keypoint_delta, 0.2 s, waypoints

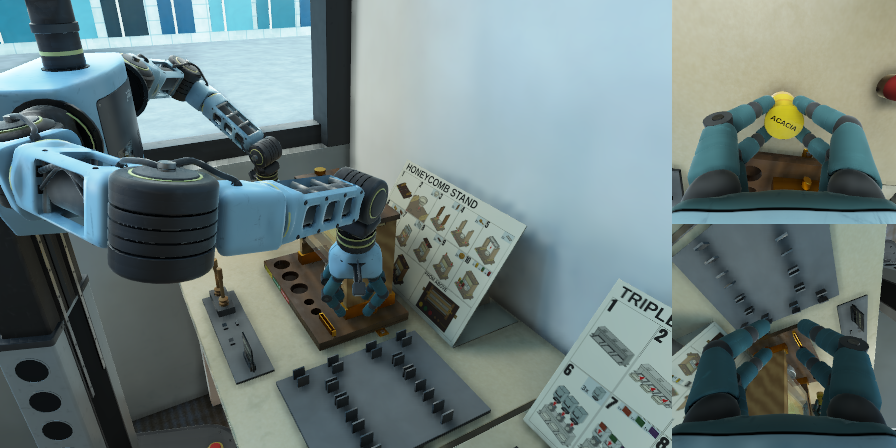R 29 497 636, -1 98 18, -100 0 -4, 27, tips 18 -22 131, 19 22 131, -19 22 131, -19 -22 132. L -193 638 1202, -3 99 16, 77 -8 63, 17, tips 19 17 130, 19 -17 130, -19 -18 130, -19 18 130. Base. Camera 717, 0 48 88, 100 0 0

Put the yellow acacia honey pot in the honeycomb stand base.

R500500500t500500500i500500500m500500500r500500500 L499494456511500480525498518t499487495i500520492m500522491r500479491 B500500500
